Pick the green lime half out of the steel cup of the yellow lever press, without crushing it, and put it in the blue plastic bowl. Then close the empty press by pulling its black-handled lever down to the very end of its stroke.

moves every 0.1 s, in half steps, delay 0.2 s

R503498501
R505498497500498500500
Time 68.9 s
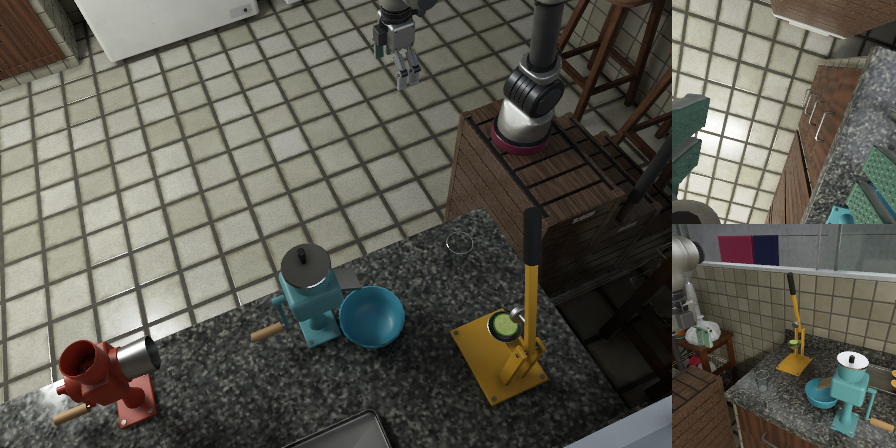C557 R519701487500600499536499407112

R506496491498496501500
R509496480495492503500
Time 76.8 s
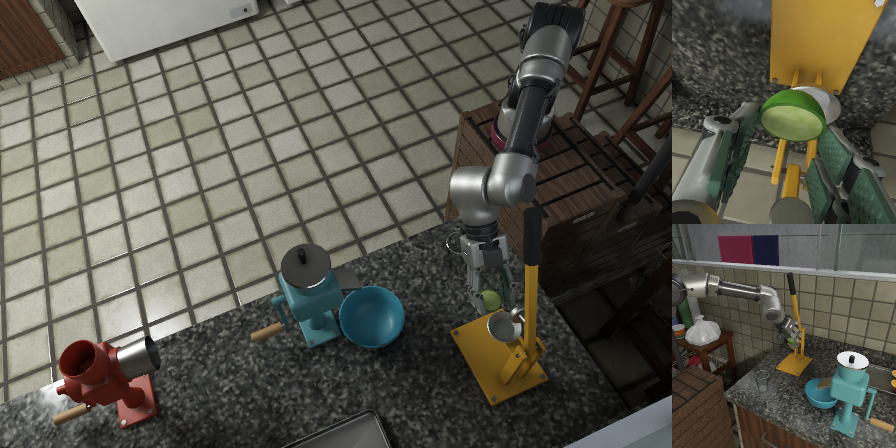C557 R556745359511577437599499516050

R457502517503540501500
R457502517500540500500
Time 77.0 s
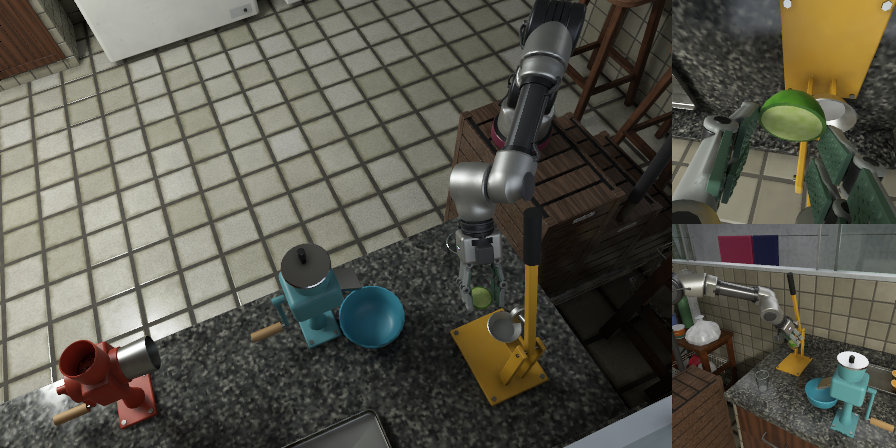C557 R550746361500578437600498498050

R457502517500540500500
R458502519503538501500
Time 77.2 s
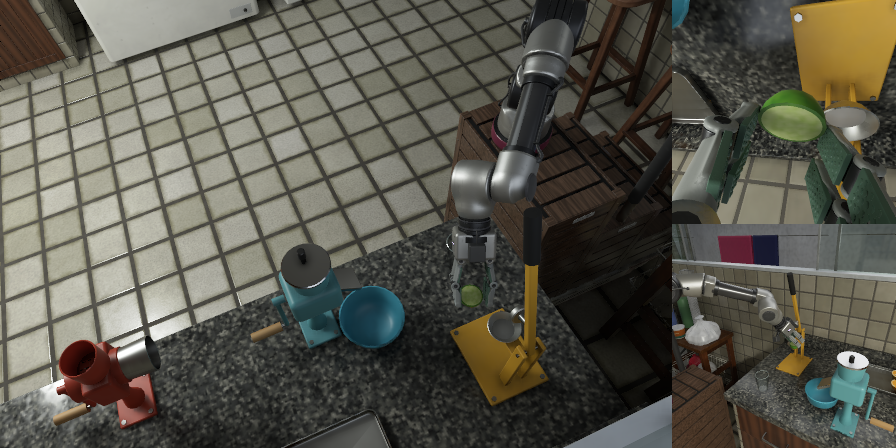C557 R547746362494578438599498487050

R458502519503538501500
R457504517503540501500
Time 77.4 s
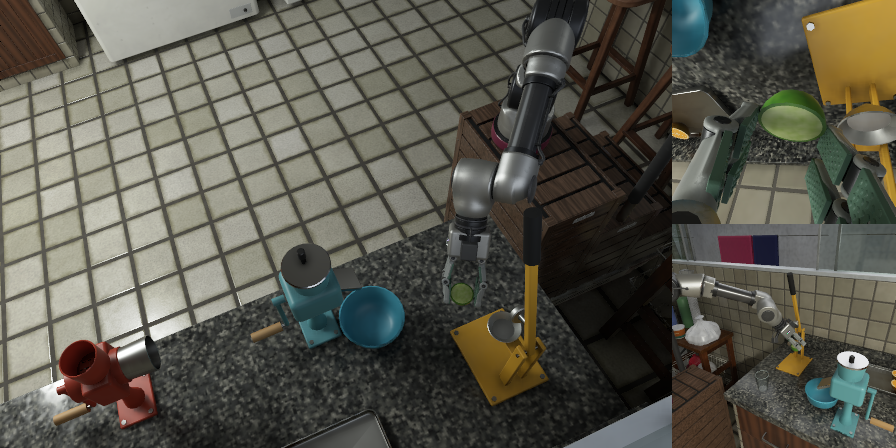C557 R542747364485578440596497473050

R458508519503540501500
R457512517501540502500
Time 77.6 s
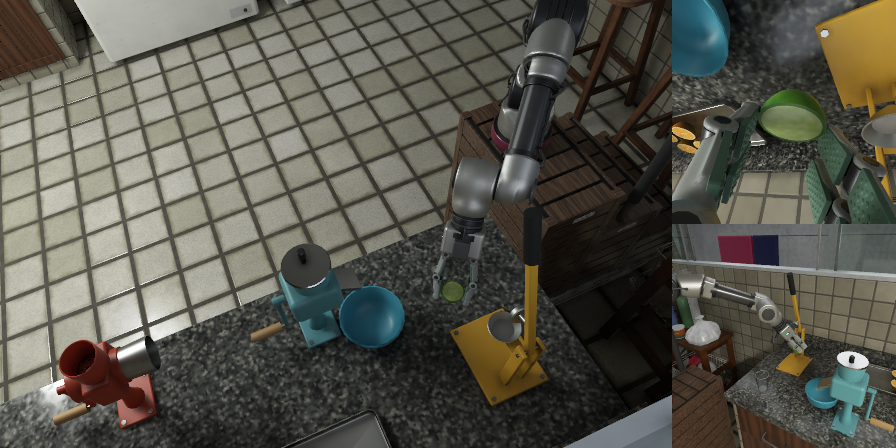C557 R536748367476579444590498457050

R458518519501540502500
R458522519501540502500
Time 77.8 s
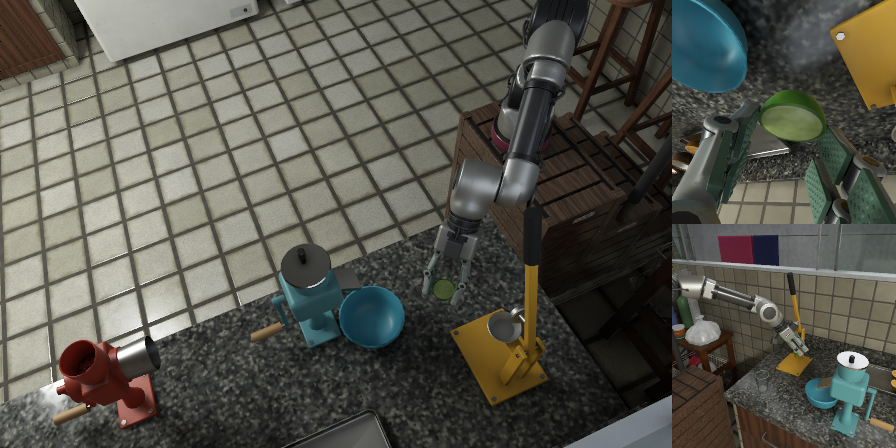C557 R532748368470580448585498448050

R458524519503538501500
R457524517503538501500
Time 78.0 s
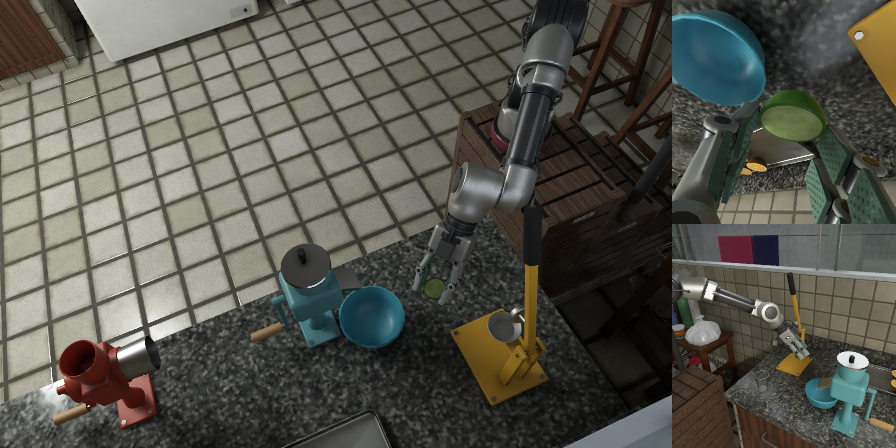C557 R526752370461580455574498433050

R456526520501540502500
R456524520501540502500
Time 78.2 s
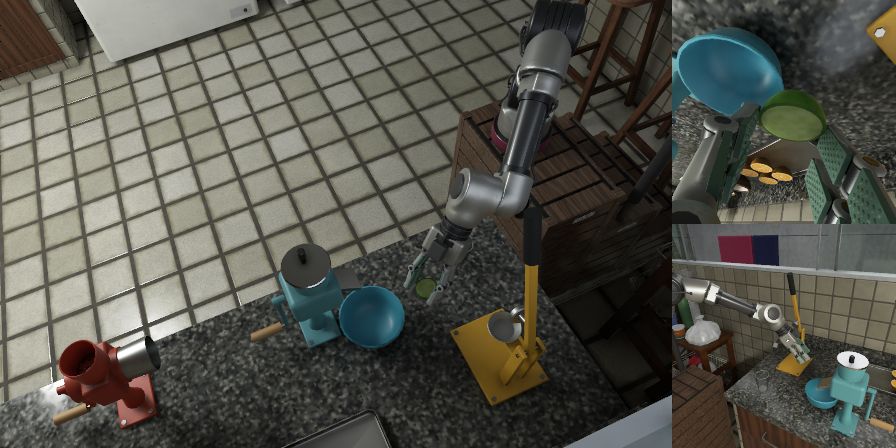C557 R523754372457581460567499426050

R462522519500534500500
R469518515500528500500
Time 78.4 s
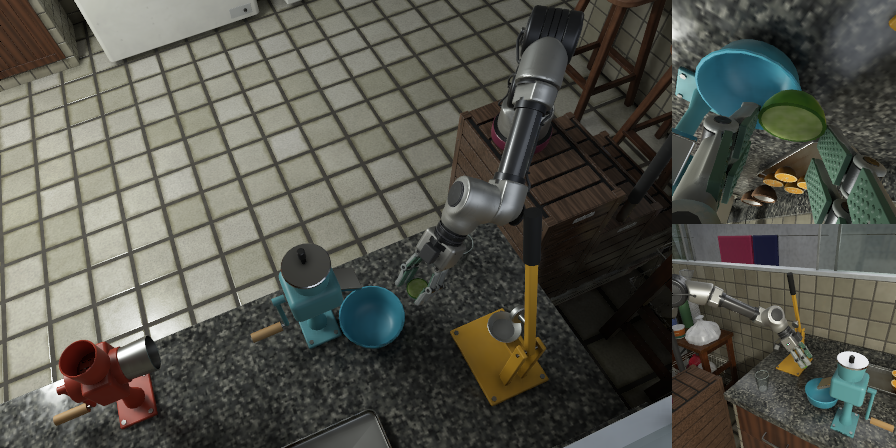C557 R518757374451581467555499417050

R479512511500522500500
R486506508501514502500
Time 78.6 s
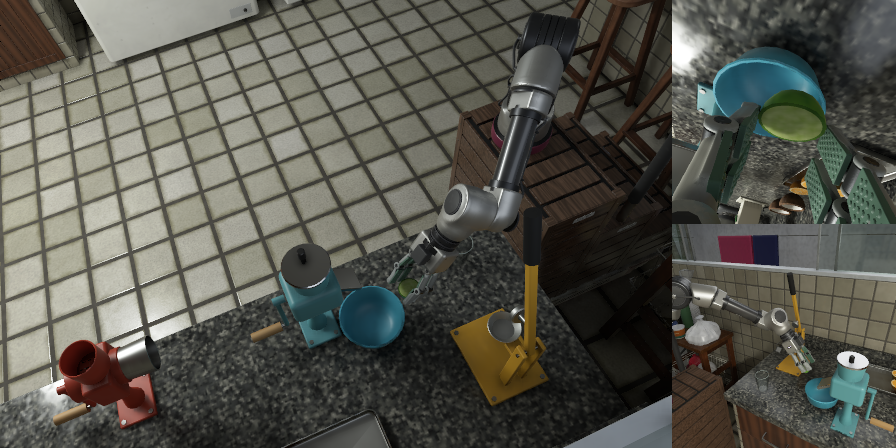C557 R514760375448581473545499411050

hold
R499498503500502500500
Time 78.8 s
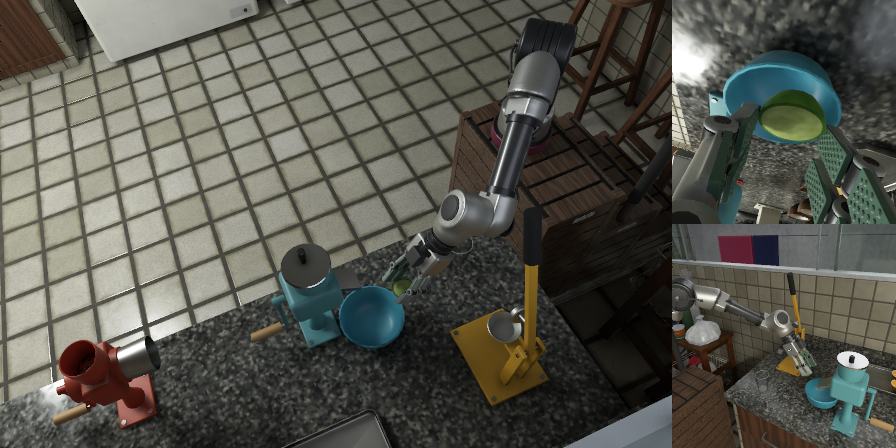C557 R512761376446581477539499408050

hold
hold
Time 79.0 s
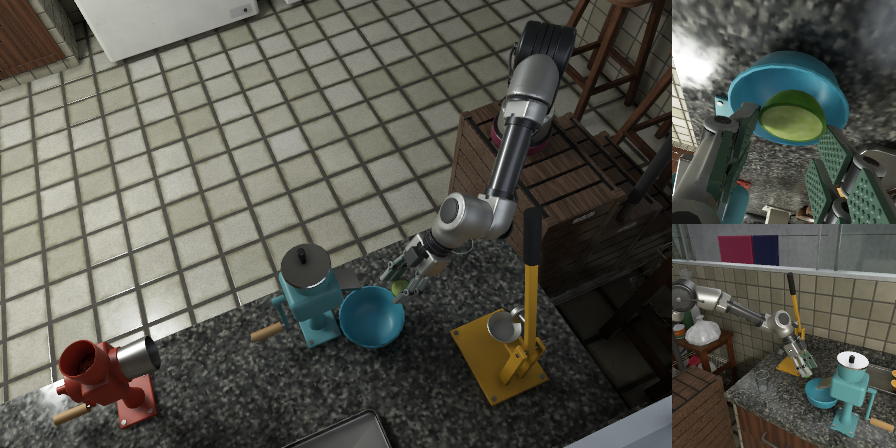C557 R511762376445581478537500407050

R496504500
R488516496
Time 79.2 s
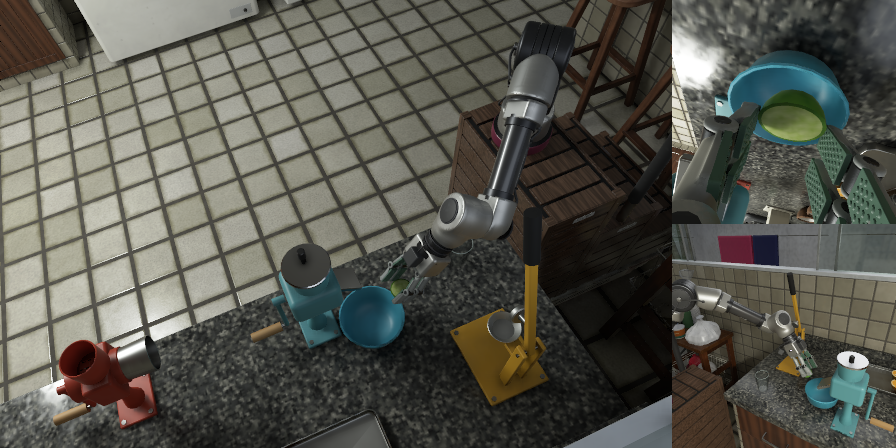C557 R511762376446581478537500407050

R475534490
R463546483
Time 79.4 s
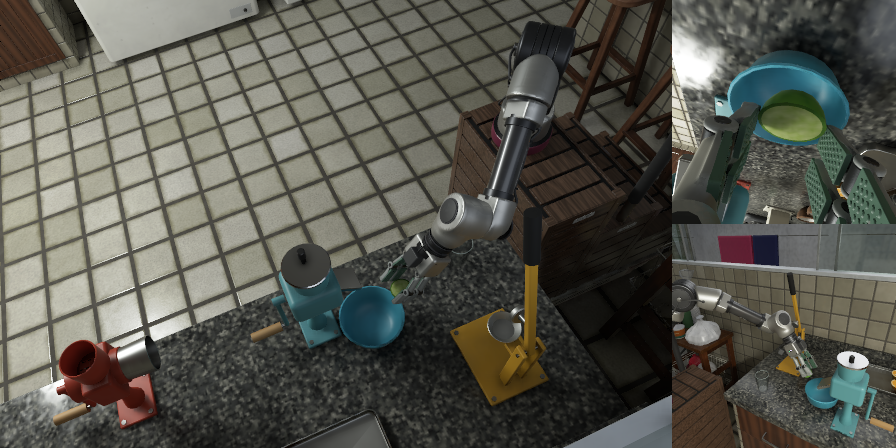C557 R511763376446581478537500407050

R454558479
R454564479
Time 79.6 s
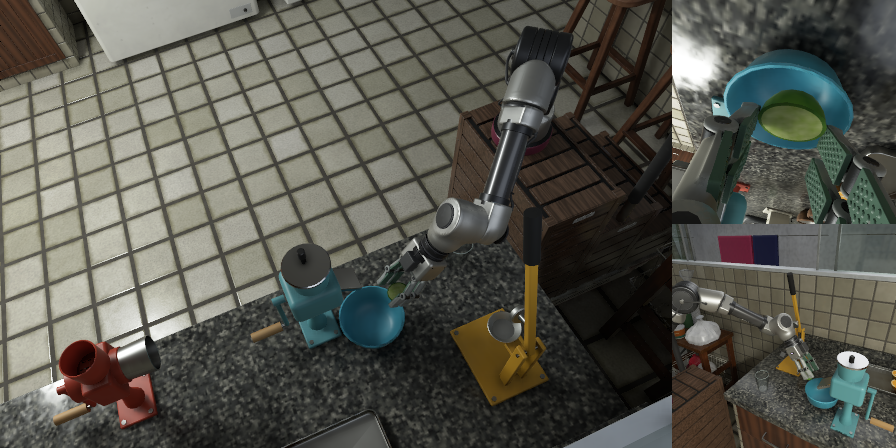C557 R507767374446581478537500407050

R462564484
R469556488
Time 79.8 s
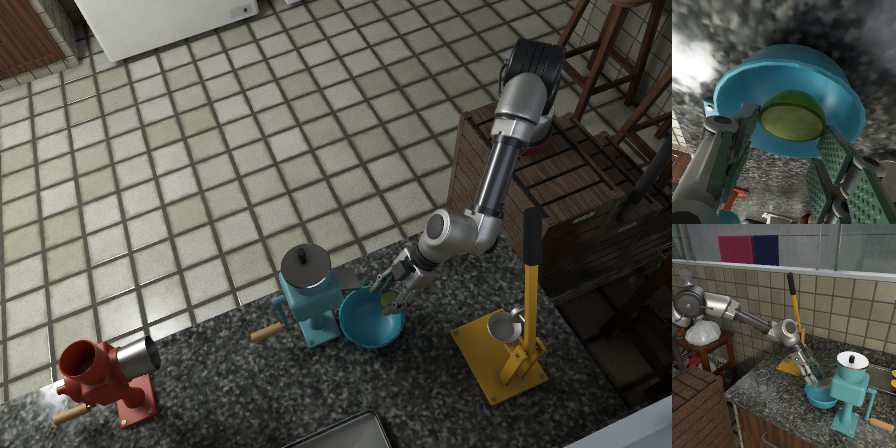C557 R502774372446581479537500407050

R479542492
R488532496
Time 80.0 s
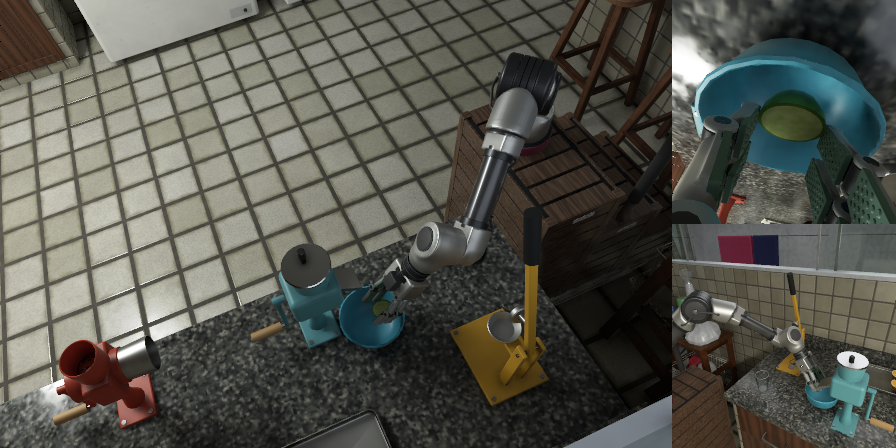C557 R498781370446581479537500407050

R496520500
R499508503501500502511
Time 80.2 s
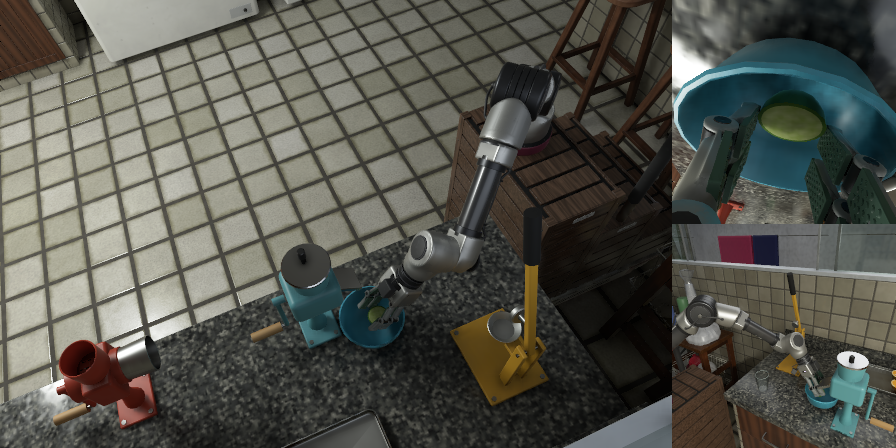C557 R496786369446581478537500407050

hold
R501498502
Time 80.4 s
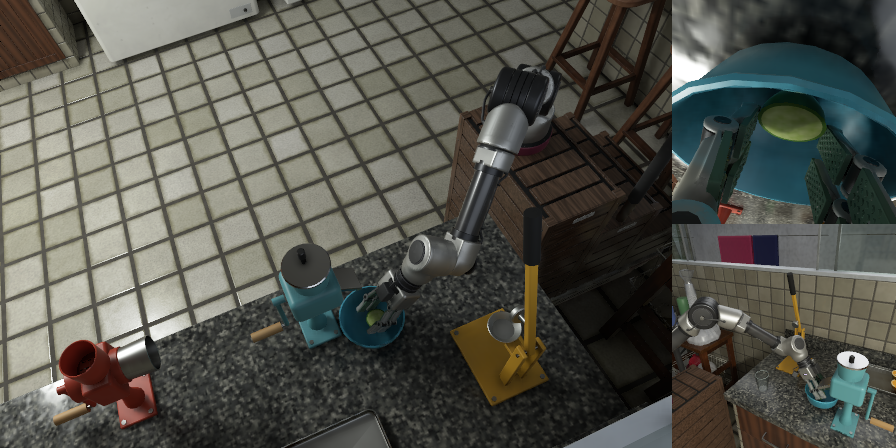C557 R495788369445581479537500407050

hold
hold
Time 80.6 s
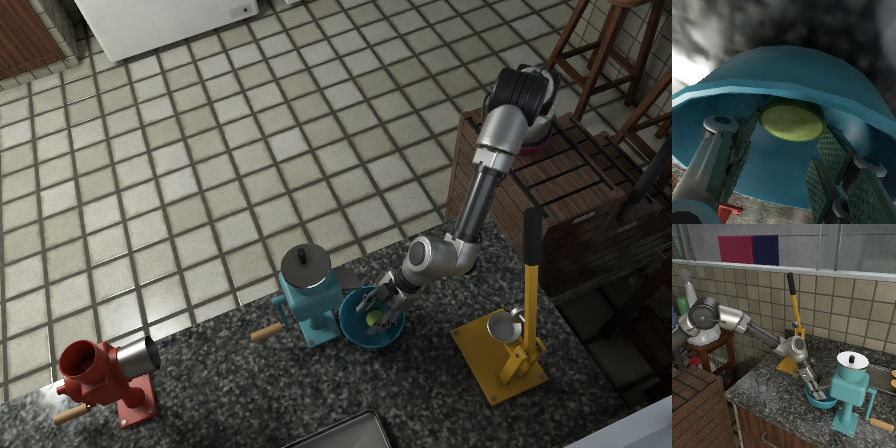C557 R496788369445581479537501407050

hold
hold
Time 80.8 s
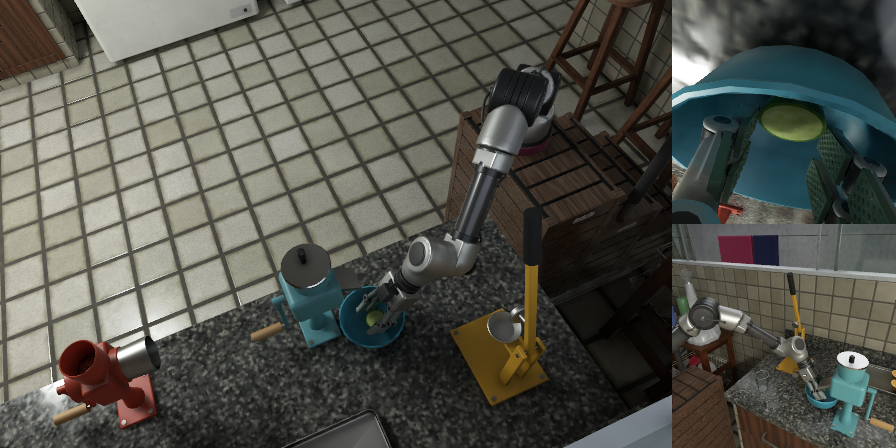C557 R495788369445581479537501407061

hold
R507488503
R511476507
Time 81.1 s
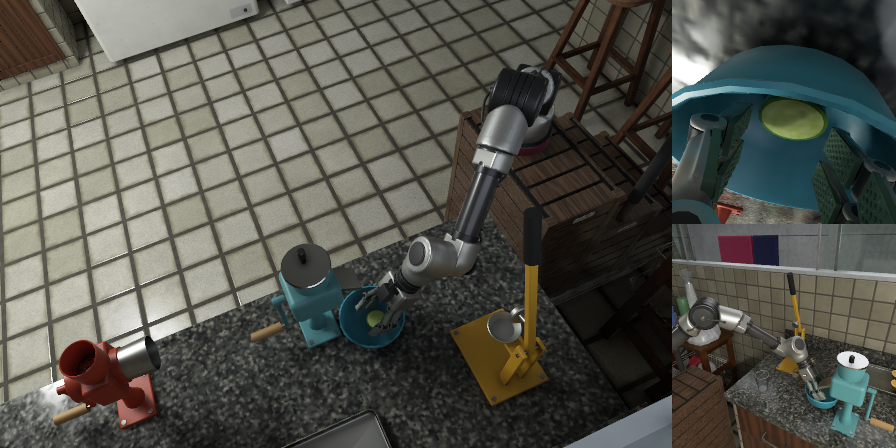C557 R495788369445581479537501407061

R521458511
R527442514499498498500
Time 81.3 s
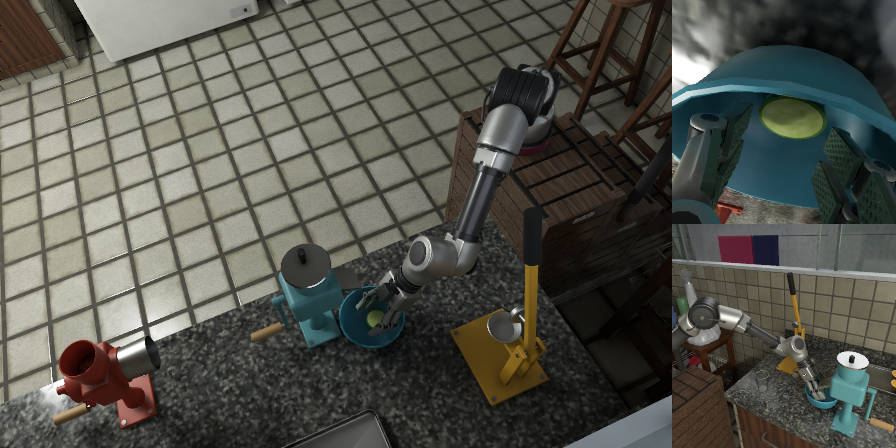C557 R496786369445581479537501407061

R535426514497498495500
R539414514495498491503
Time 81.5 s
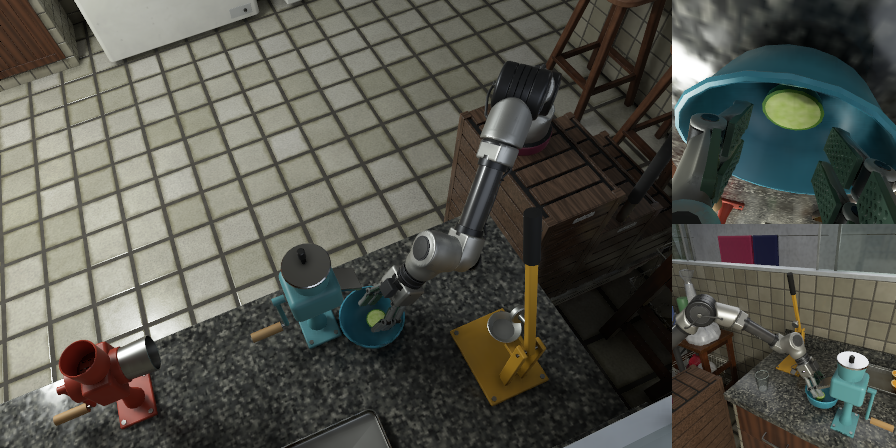C557 R499781370446581478537500407061

R544406510492496486500
R546400509489494483504
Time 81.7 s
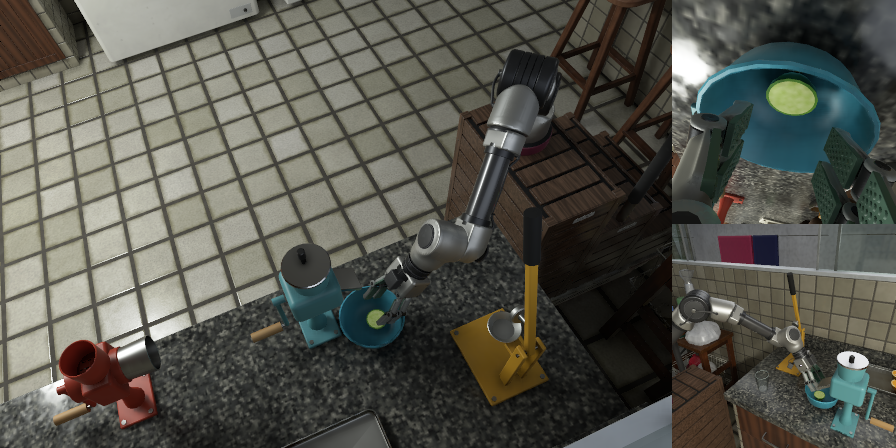C557 R504770372449582475538496408061

R546398507486494478500
R546396507485494476506
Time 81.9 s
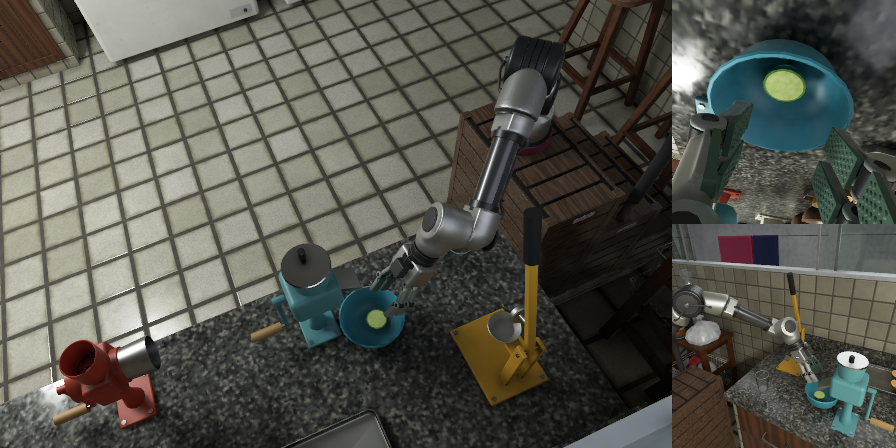C557 R508762372453584472540491409061

R546396507485492476500
R546394507485492476500
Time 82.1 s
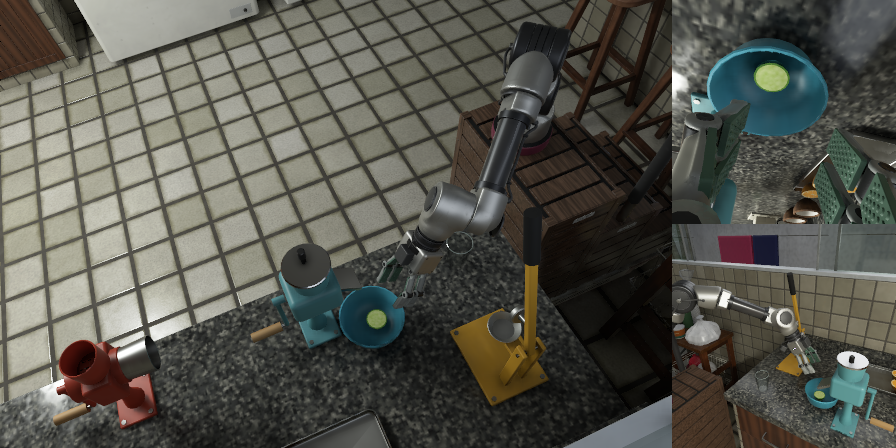C557 R514749373463586465541481411067

R547394504486492473500
R547394504486492473503
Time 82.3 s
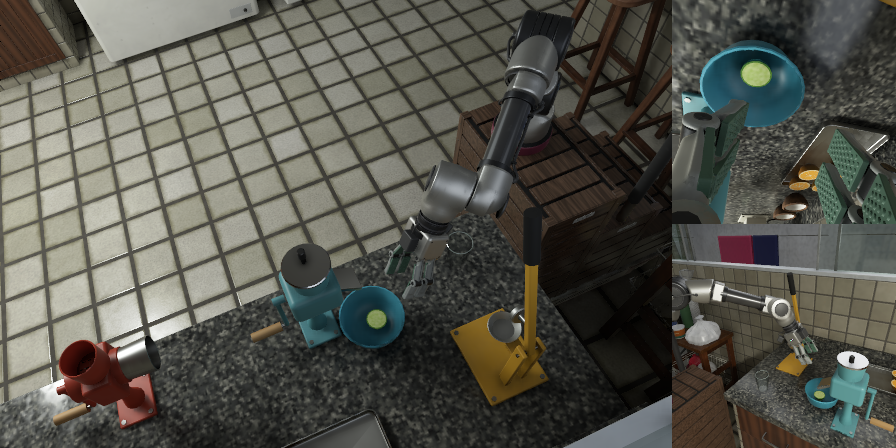C557 R517741373469586460542475413067

R545394505484492474500
R546392507484492474500
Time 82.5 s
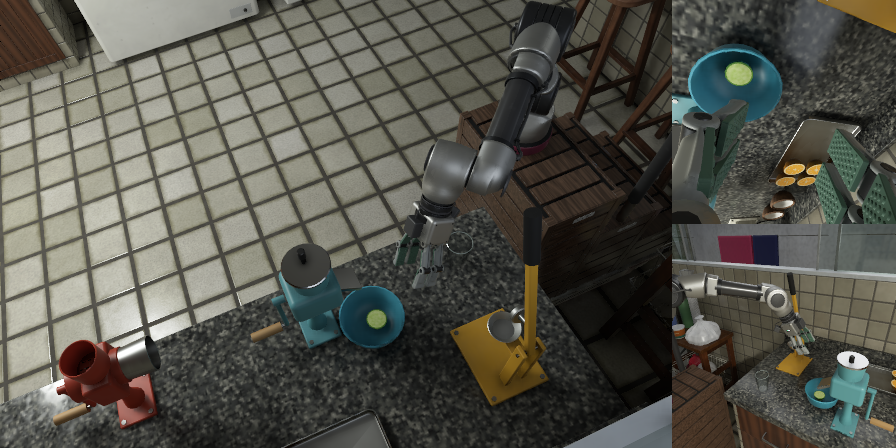C557 R522731373478587455541466415070

R548394505484492474500
R548394505484492474504
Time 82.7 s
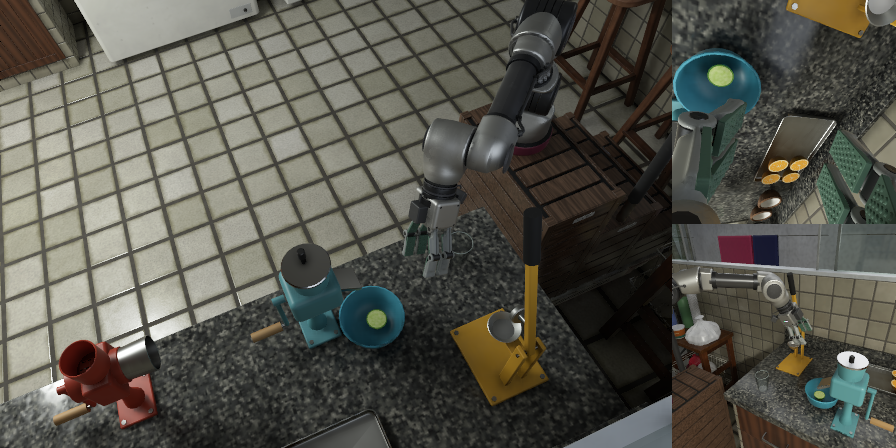C557 R527720374487585449540458419070

R545394505484492474500
R545394505484492474500
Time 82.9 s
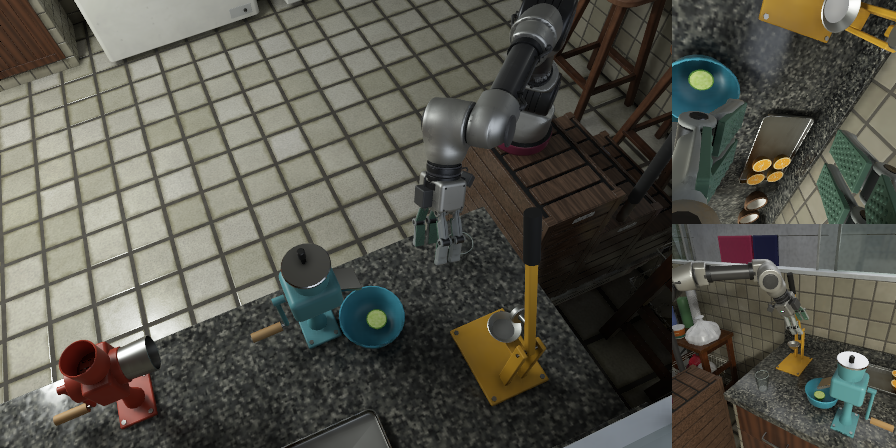C557 R533706374498582443538448423074

R547394504484492474500
R549394503484492474500
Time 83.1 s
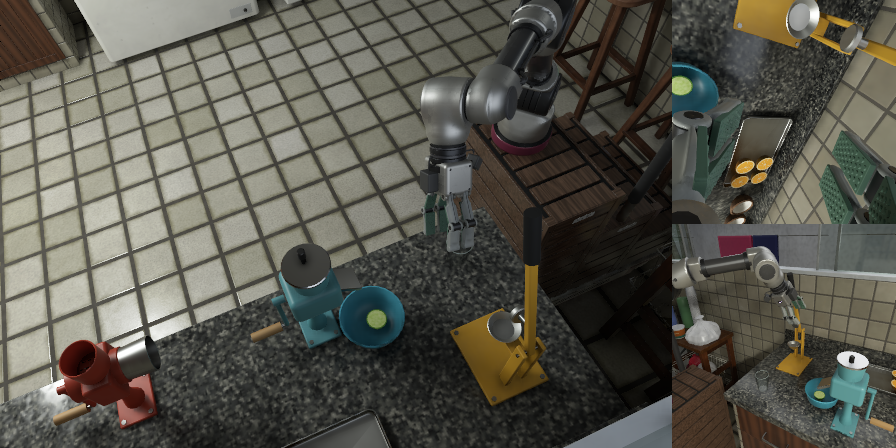C557 R537698374504580440536442426074

R550396497485492476500
R550400490486492478503
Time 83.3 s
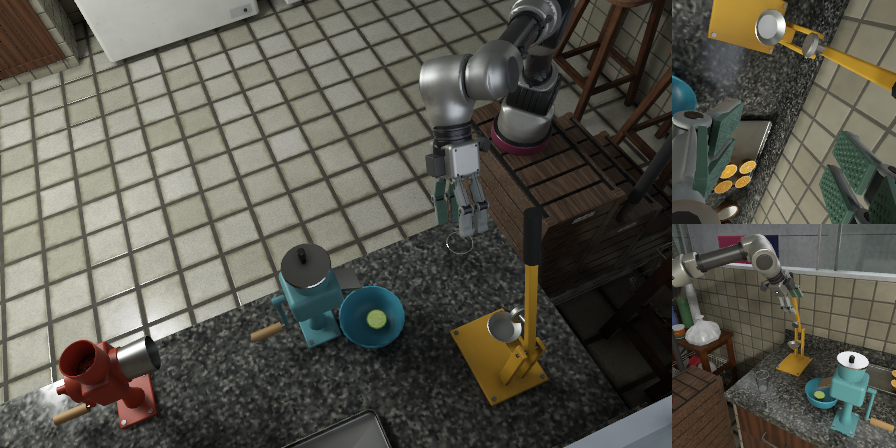C557 R542687375512575436532435431074

R549412484486492481500
R542426481487494482500
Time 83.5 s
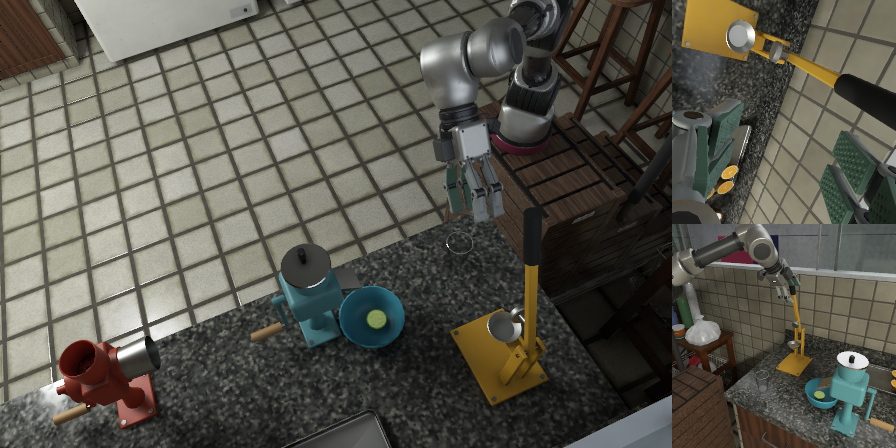C557 R547677374520571432529430435074

R531446485492496486500
R520466490495496491500
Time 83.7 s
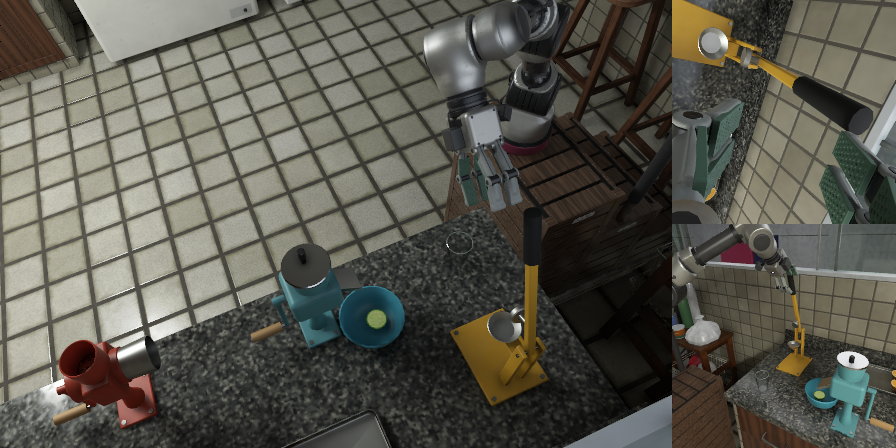C557 R551669372525567430526425439077

R511482495
hold
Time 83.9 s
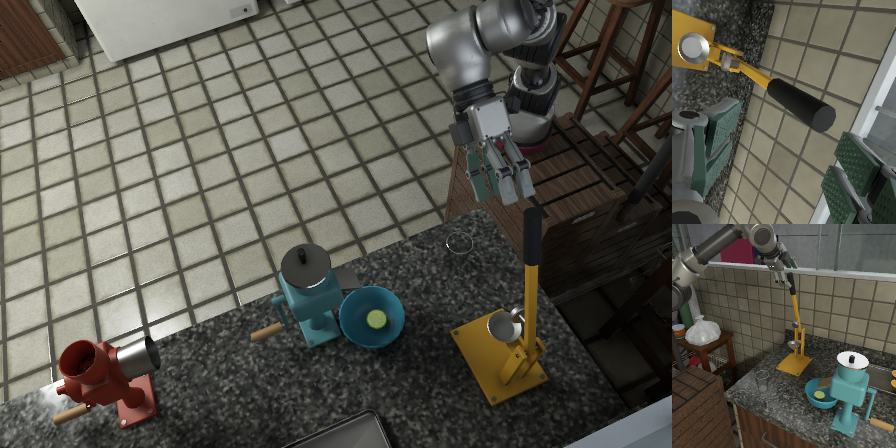C557 R553665370528565429524424440077

hold
hold
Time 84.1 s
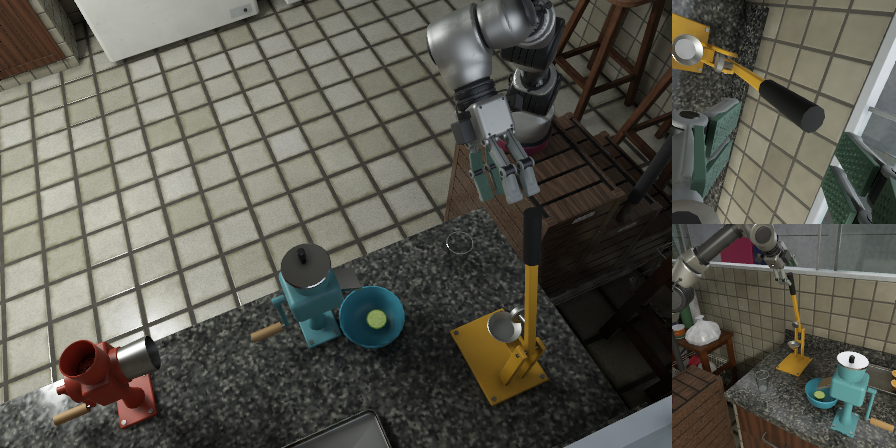C557 R554665370529564429524423441077

R505502497
R508508490
R514518477
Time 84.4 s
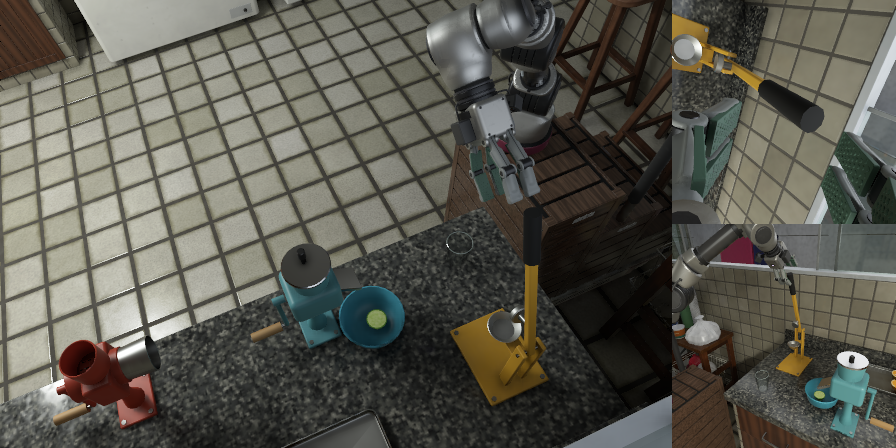C557 R554665369529564429524423441077

R518526468
R519534462500502500500
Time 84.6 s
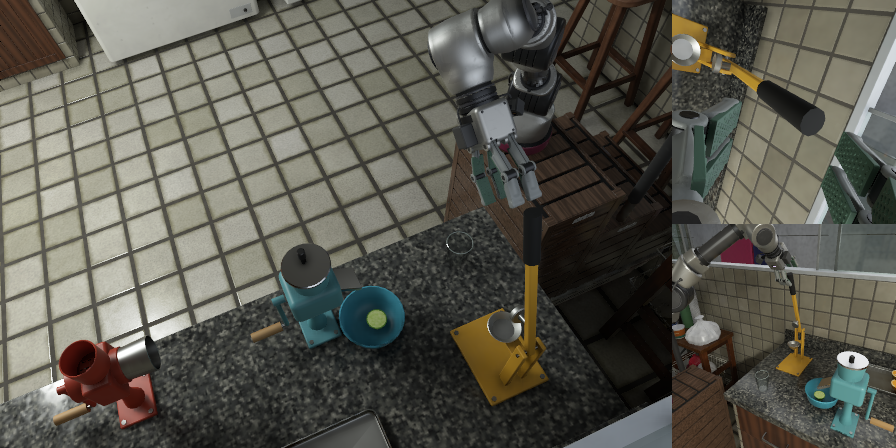C557 R555667367529564429524423441077

R518538465
R513536483
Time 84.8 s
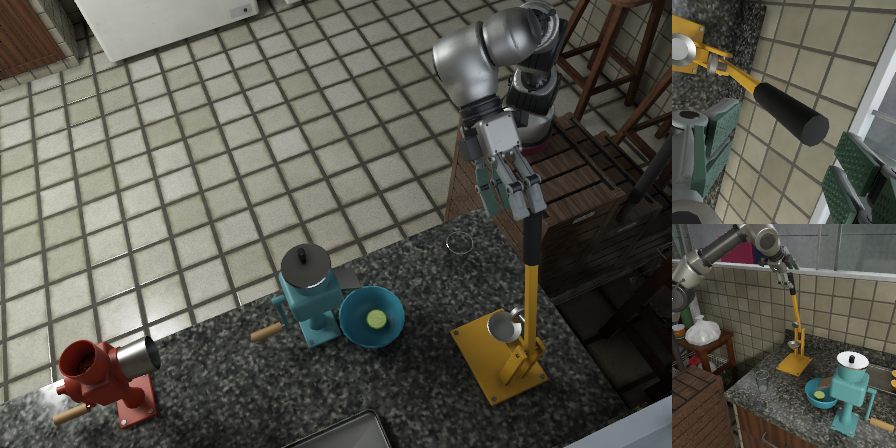C557 R557671363529564429524423440077

R503532505503500501500
R490530537506500501500
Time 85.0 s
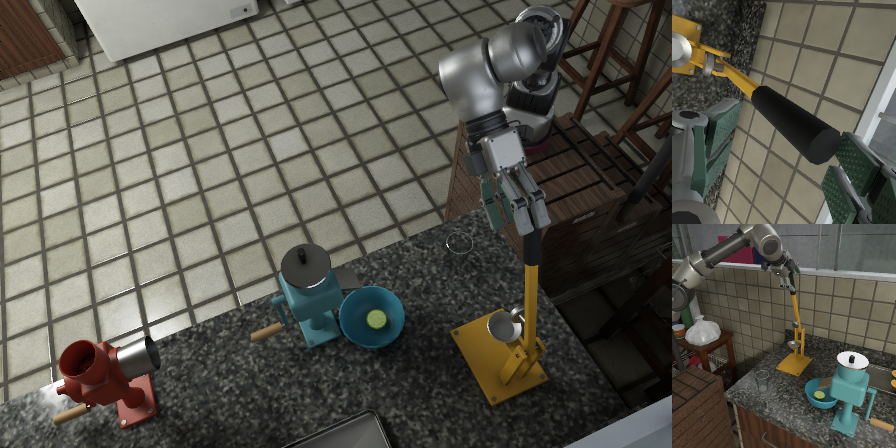C557 R558675360528564428523423441078

R477542561508500505496
R469554578509498506500
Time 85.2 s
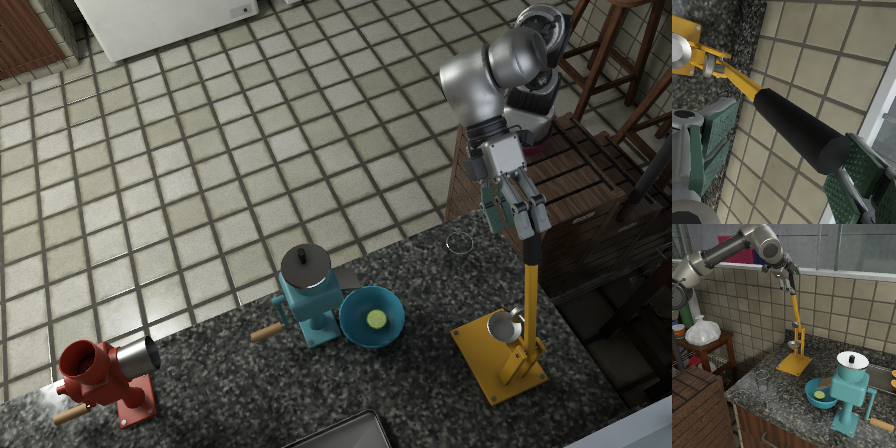C557 R557677364528565429523424439080

R466562585510498505500
R465568588511498507500
